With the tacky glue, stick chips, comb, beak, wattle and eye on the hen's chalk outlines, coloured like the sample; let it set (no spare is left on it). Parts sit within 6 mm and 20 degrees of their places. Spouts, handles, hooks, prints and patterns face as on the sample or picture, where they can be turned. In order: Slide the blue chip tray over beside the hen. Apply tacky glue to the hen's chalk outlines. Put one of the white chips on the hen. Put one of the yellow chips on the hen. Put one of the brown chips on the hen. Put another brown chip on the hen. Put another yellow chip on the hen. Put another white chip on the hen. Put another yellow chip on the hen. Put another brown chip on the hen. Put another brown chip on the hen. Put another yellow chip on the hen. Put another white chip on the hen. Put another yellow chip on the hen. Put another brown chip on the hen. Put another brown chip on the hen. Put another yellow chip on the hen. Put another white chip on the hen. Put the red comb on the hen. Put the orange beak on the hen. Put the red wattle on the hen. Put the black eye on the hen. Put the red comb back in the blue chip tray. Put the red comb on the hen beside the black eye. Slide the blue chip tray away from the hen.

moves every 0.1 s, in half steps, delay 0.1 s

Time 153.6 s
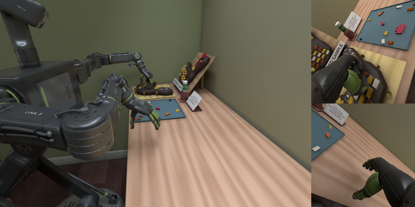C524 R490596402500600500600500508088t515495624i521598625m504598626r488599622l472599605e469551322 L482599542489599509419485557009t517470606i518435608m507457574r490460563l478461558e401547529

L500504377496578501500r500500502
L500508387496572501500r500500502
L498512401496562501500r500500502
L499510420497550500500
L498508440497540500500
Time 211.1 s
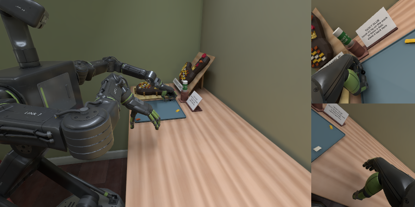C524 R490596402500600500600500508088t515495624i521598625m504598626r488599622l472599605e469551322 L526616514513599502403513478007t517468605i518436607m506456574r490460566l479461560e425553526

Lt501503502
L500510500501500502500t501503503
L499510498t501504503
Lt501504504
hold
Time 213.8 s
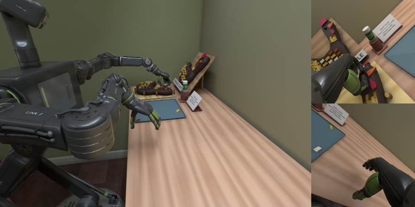C524 R491596402500600500600500508088t515495624i521598625m504598626r488599622l472599605e469551322 L520599544516599498402517510003t518466606i518442608m506456565r490459558l478459552e418548528

L496504505502502499500
hold
hold
hold
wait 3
L505504497
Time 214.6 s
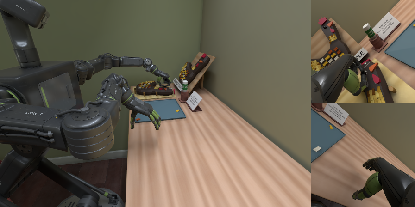C524 R490596402500600500600500508088t515495624i521598625m504598626r488599622l472599605e469551322 L520600547517598498402517513003t518466606i518442608m506455565r490458557l478459552e419548528

L512510496498502501500
L510512497
L504508499
L499504498
L498504497t500498499i500503498
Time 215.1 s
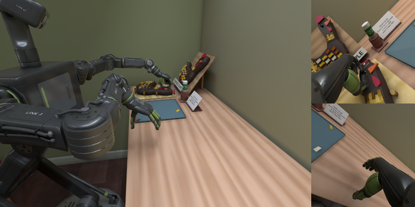C524 R491596402500600500600500508088t515495624i521598625m504598626r488599622l472599605e469551322 L522603547517599497402517513003t518466606i518442608m506455565r490458557l478459552e422550527

Lt500499500i500501500
Lt500501500i500499500
Lt500504501i500498500
Lt500503501
hold
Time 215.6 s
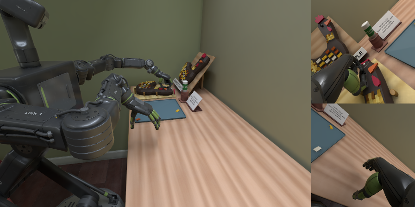C524 R490596402500600500600500508088t515495624i521598625m504598626r488599622l472599605e469551322 L522603547517599497402517513004t517467605i518440608m506455565r490458557l478459552e422550527

L496500498
L496486498t501503501
L499472498500496500500t500509502i499493500m500500501r500500501l500500501
L505468497498480501500t498518504i497481501m500501505r500501502
L510474493495462503500t498514502m500500506r500502506l501502505
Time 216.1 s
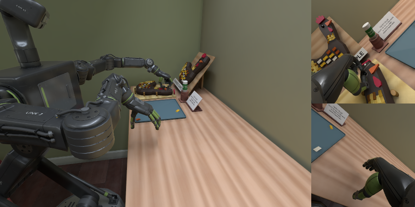C524 R491596402500600500600500508088t515495624i521598625m504598626r488599622l472599605e469551322 L522601547516599497402517512009t518471606i518438608m506455565r490458558l478459552e422550527

L515482490492448503500t498510501m500500506
L517488490491440504500m500500505l500500503
L519488492490432503500r500500502l500500503
L521488492488428501500r500500502l500500502
L521486492489426498500m500500501
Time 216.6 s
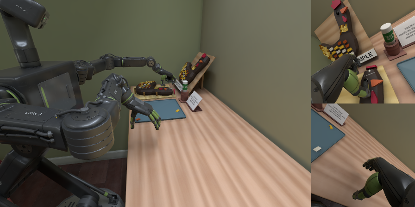C524 R490596402500600500600500508088t515495624i521598625m504598626r488599622l472599605e469551322 L526597545513599496408511463033t515486609i516421609m506456573r490460564l478460557e423550527

L520488490489424498500r500500502l500500501
L519488492489422495500
L520488490490422493500
L519488492490426493500
L516488491491434491500e561508471
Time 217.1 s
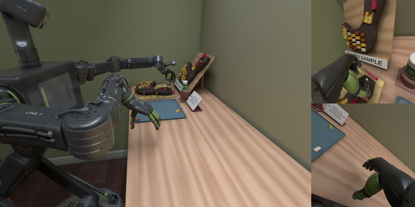C524 R491596402500600500600500508088t515495624i521598625m504598626r488599622l472599605e469551322 L533595543520598495461503408033t515486609i516421609m506456574r490460566l478461559e439555521

L511492492494448492500
L507492495497466495500
L500496497498482497500
hold
hold
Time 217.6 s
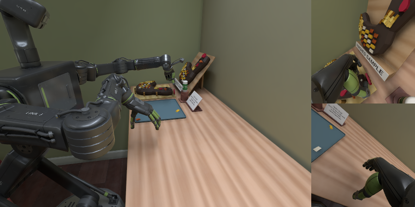C524 R491596402500600500600500508088t515495624i521598625m504598626r488599622l472599605e469551322 L536594542525597498495499400033t515486609i516421609m506456574r490460566l478461559e446555517

L499496498
hold
Li500499502
Lt501504507i499494509
Lt502513514i499484515
Lt501521514i500480512
Lt497521507i501484505
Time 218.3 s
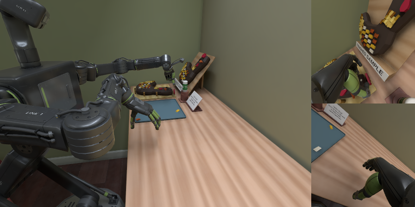C524 R490596402500600500600500508088t515495624i521598625m504598626r488599622l472599605e469551322 L536594542526597498495499400047t517494619i514408622m506456574r490460566l478461559e446556517

Lt501514501i501493501
Lt499506499i500495499
hold
Lt499501500i500498500
hold
